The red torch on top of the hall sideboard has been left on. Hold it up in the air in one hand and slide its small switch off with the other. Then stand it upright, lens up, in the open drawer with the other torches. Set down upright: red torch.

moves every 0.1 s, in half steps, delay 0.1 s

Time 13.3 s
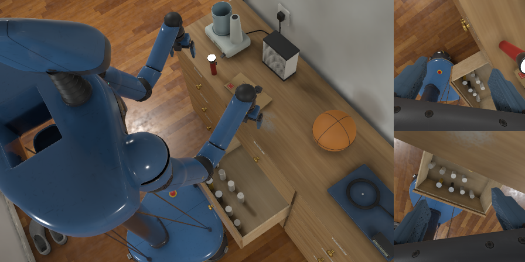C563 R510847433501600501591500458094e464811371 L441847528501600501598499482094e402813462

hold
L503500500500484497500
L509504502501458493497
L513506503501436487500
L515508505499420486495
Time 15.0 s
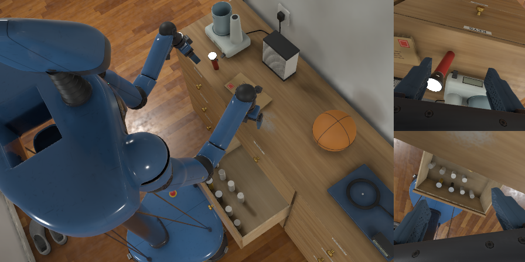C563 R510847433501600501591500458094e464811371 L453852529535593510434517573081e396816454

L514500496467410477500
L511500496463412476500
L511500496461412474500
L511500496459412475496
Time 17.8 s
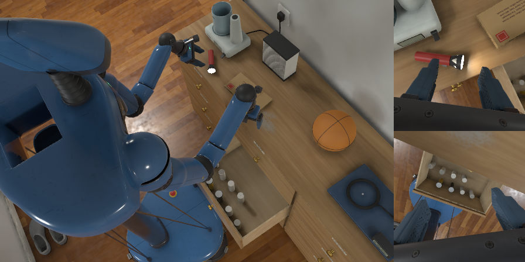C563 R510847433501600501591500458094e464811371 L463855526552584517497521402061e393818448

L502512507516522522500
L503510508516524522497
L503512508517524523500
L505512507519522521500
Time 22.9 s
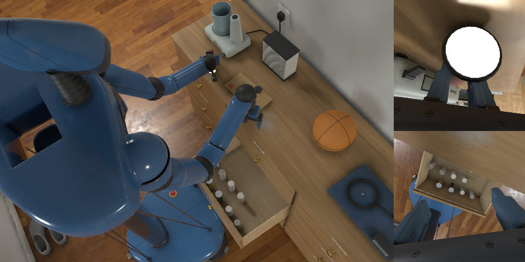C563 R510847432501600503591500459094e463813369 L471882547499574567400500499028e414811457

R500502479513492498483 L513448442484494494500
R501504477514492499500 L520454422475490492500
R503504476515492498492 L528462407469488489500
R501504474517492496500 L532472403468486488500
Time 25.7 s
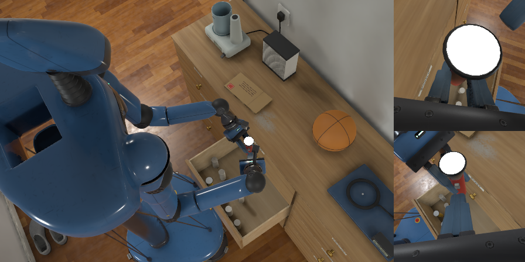C563 R510852398498571571600500503000e434819339 L510868411546572448425500433027e404818434

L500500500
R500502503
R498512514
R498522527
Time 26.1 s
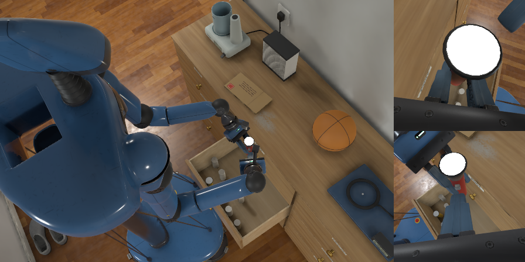C563 R510853399498571571600500503000e434819339 L511868411547572448426500433027e404817434

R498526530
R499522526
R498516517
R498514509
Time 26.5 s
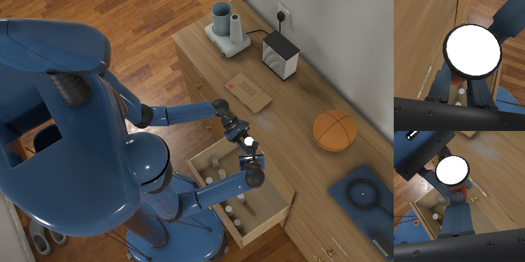C563 R510858405498571571600500503000e435820338 L511868411546572448426500433027e404817434

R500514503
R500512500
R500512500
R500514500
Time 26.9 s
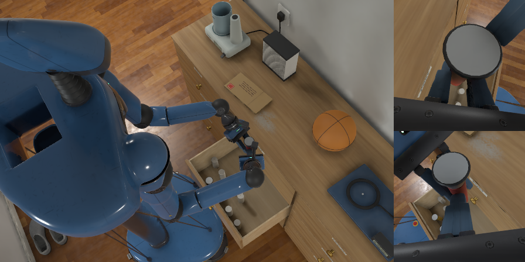C563 R510861405498571571600500503000e435820338 L511868411546572449426500433027e404817434

hold
L500494500498500499500
hold
hold
R501500474
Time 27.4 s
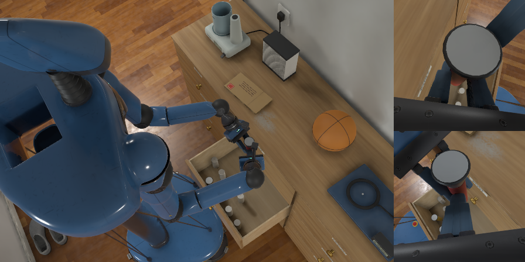C563 R510861405498570571600500504000e435820338 L511868411546572449426500433027e404817434

R506494447 L500494497
R522490432 L504498490
R537492424 L510500479
R550496419 L519500469
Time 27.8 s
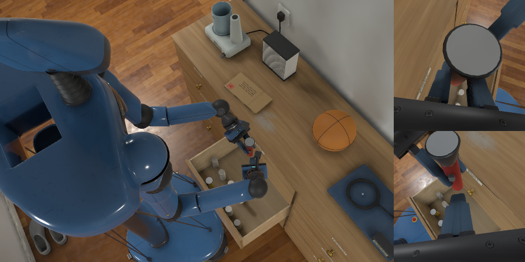C563 R515860391498570571600500503000e437820340 L512868409547572448426500433027e405817433

R558498418 L524498460
R560500419 L529496451
R561500418 L534494442
R561498418 L537494436
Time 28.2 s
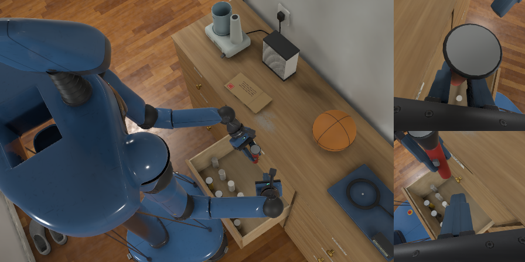C563 R527860373498570571600500503000e449819339 L518867398547572448426500433027e411816431

R560498419 L538494435
R557498422 L534496440
R552498428 L530496447
R544498440 L525496459
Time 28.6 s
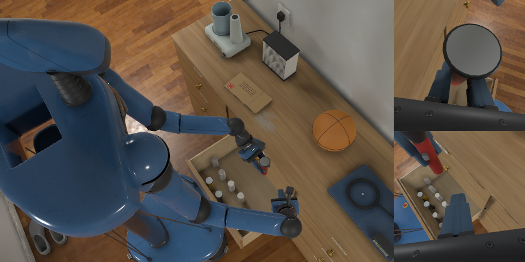C563 R540860356498570571600500503000e464817335 L526867385546572449426500433027e420812426

R534498452 L519494469
R518498473 L507496482
hold
L499498502
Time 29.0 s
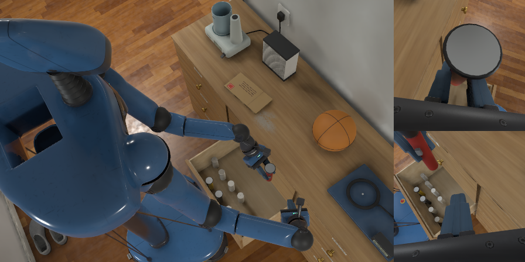C563 R545860350498570571600500503000e469815332 L529866380547572449426500433027e424810424

R499498502
hold
hold
R501502498 L500502500
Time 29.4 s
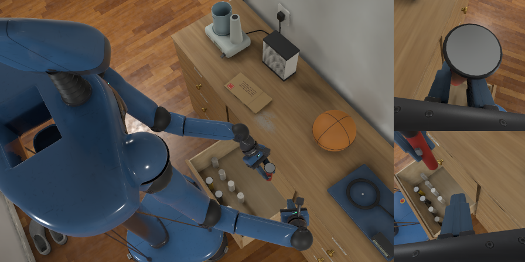C563 R544859350498571571600500503000e469815332 L529866380547572449426500433027e424810425

R500508500e500508500 L500508500e500510500
R500518500e500520500 L500516500e500520500
R499528502e500530500 L499526502e500530500
R500534500e500536500 L499534502e500536500
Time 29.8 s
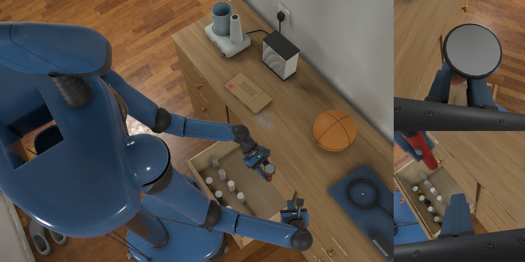C563 R545863350498571571600500503000e469819332 L529870380547572449426500433027e424814425

R500544500e500540500 L500544500e500540500
R500552500e500542500 L500552500e503540500
R500548500e500540500 L498548499e501540498
R500538500e500540500 L500538500e500540500
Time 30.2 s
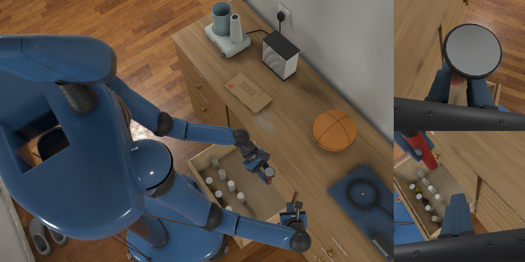C563 R545874350498571571600500503000e470827332 L529881380547572449426500433027e424823424

R500538500e500540500 L500538500e500540500
R497538500e500542500 L500536500e500542500
R497540500e500542500 L498538499e499542502
R500542500e500540500 L498540499e500542500
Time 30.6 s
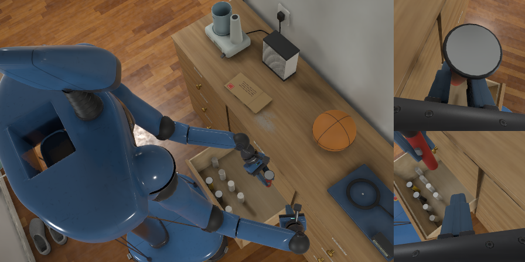C563 R544883350498571571600500503000e469837332 L529889380547572449426500433027e424832424

R500540500e500540500 L499540502e500540500
R500540500e500540500 L500540500e500540500
R500538500e500540500 L500538500e500540500
R500538500e500540500 L500538500e500540500
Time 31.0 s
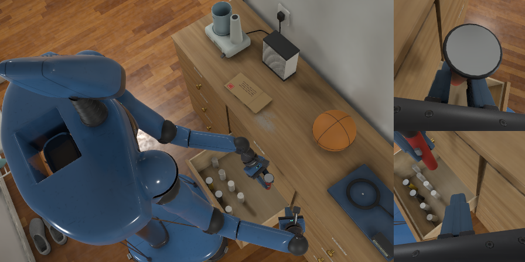C563 R545892350498571571600500503000e470845332 L529899380547572449426500433027e424841424

R500536500e500540500 L499536502e500540500
R498540499e500540500 L499538502e500540500
R498538499e500540500 L500536500e500540500
R499536502e500540500 L500536500e500540500
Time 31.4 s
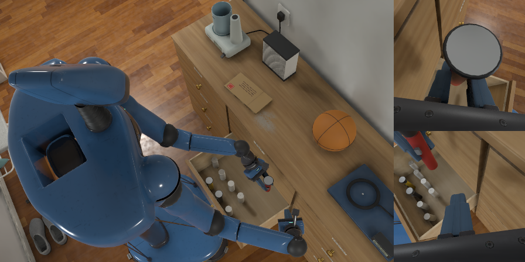C563 R545901350498571571600500503000e470854332 L529907380547572449426500433027e424850425

R499540502e500540500 L500540500e500540500
R500540500e500540500 L500540500e500540500
R500540500e500540500 L500538500e500540500
R500538500e500540500 L500536500e500540500
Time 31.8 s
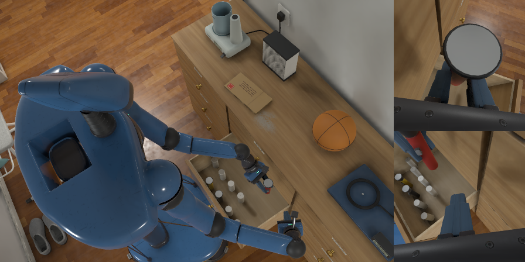C563 R545909350498571571600500503000e470863332 L529916380547572449426500433027e424858424

R500538500e500540500 L498538499e499542502
R500536500e500542500 L497536500e497542500
R500530500e500542500 L499530502e497542500
R497522500e500534500 L500522500e499534502
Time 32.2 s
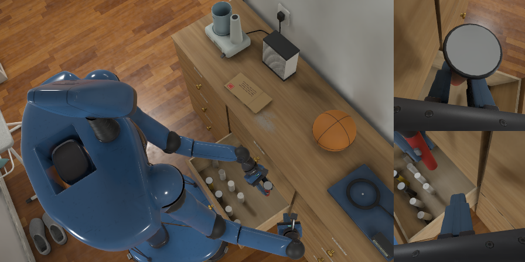C563 R545917350498571571600500503000e470872332 L529924380547572449426500433027e424868425

R497512500e500518500 L500514500e500518500
R500504500
hold
hold
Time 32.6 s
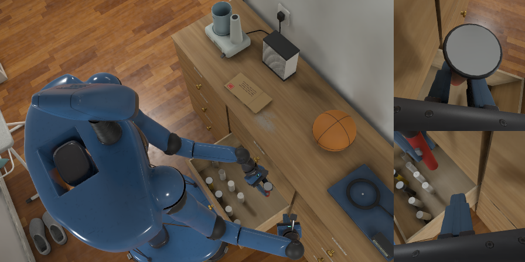C563 R544919350498571571600500503000e469874332 L529926380547572449426500433027e424870425

hold
R500502500
R500508500e500508500 L500506500e500508500
R500516500e500518500 L498516499e500518500
R500524500e500528500 L497526500e499528502
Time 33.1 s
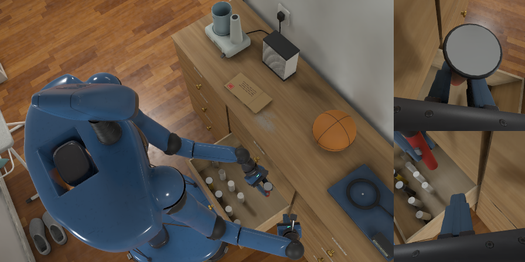C563 R545920350498571571600500503000e469876332 L529927380547572449426500433027e424872424

R500534500e500536500 L500534500e500536500
R500542500e500542500 L500542500e500540500
R500550500e500542500 L500550500e503540500
R500548500e500540500 L500548500e502540501
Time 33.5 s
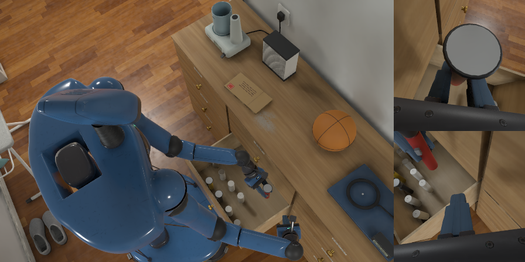C563 R545929350498571571600500503000e470884332 L529935380547572449426500433027e424880424

R498544499e500540500 L500544500e500540500
R498542499e500540500 L500540500e500540500
R500538500e500540500 L500536500e499540502
R500538500e500540500 L500536500e500540500
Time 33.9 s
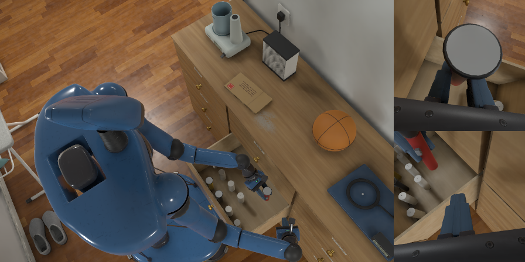C563 R545939350498571571600500503000e470893332 L529946380547572449426500433027e424889424

R499540502e500540500 L499540502e500540500
R499540502e500540500 L499540502e500540500
R500538500e500540500 L500536500e500540500
R500538500e500540500 L500538500e500540500
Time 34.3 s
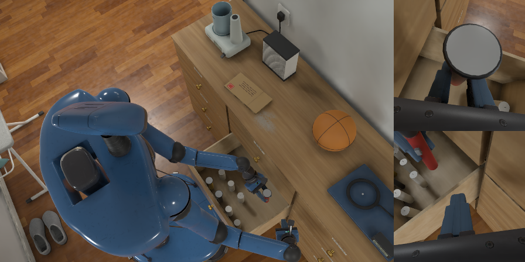C563 R544948350498571571600500503000e470902332 L529954380547572449426500433027e424898424

R500538500e500540500 L500538500e500540500
R500540500e500540500 L500540500e500540500
R498538499e500540500 L500538500e500540500
R498538499e500540500 L500538500e500540500
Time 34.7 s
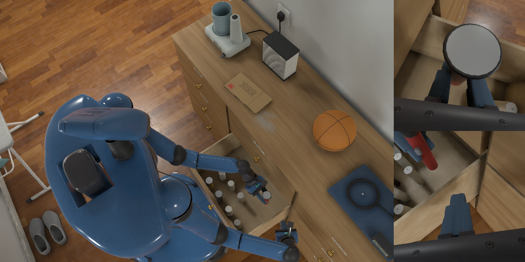C563 R545956350498571571600500503000e470911332 L529963380547572449426500433027e424906424

R500538500e500540500 L498538499e499540502
R500540500e500540500 L498538499e499542502
R500540500e500540500 L499538502e500542500
R500540500e500540500 L499538502e500540500
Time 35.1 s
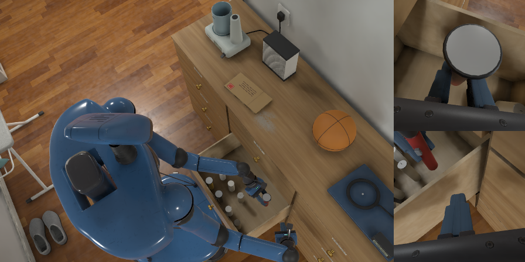C563 R545965350498571571600500503000e470920332 L529972380547572449426500433027e424915424

R500538500e500540500 L500538500e500540500
R500538500e500540500 L500538500e500540500
R500538500e500540500 L500536500e500540500
R499532502e500540500 L500532500e499540502
